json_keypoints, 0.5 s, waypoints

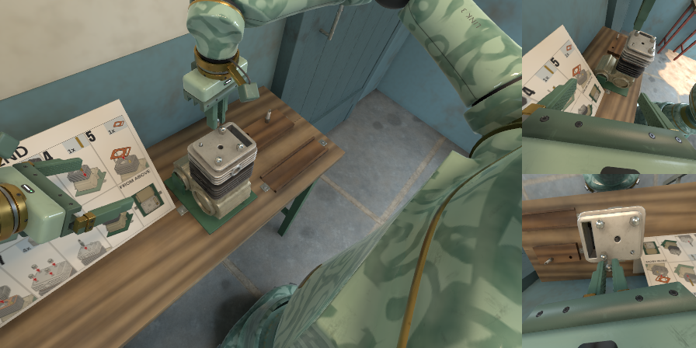R 482 -53 1031, -1 -1 -100, -14 99 0, 12. L 489 185 1023, 15 -80 -59, -98 -19 1, 110. Base. Camera 177 209 1457, 30 -47 -83, -69 -71 15
{"right": {"points": [482.7, -52.7, 1150.6, 484.0, -69.4, 1030.7, 479.6, -37.4, 1030.5]}, "left": {"points": [471.4, 280.6, 1093.0, 425.8, 172.3, 1023.6, 553.2, 197.6, 1022.0]}, "base": [0.0, 0.0, 0.000]}

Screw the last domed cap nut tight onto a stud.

{"right": {"points": [473.4, -6.6, 1143.2, 477.7, -19.2, 1023.2, 468.1, 6.4, 1023.2]}, "left": {"points": [471.4, 280.3, 1093.3, 425.7, 172.0, 1023.8, 553.2, 197.3, 1022.3]}, "base": [0.0, 0.1, 0.000]}
